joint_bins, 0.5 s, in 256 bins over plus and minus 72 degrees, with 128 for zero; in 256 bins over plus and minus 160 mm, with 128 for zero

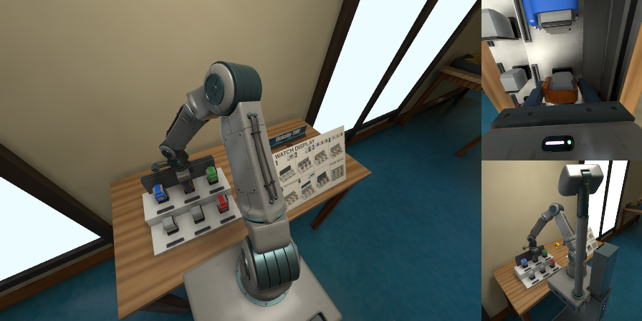R joints 14 37 34 115 -33 38 -45, 505 108 134, 0 0 -100, 100 -5 0, 66. Torso joints 599. Base. Camera -7 113 789, 59 -32 -74, -47 -88 0

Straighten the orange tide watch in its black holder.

128 128 128 128 128 128 128 114 128 128 128 128
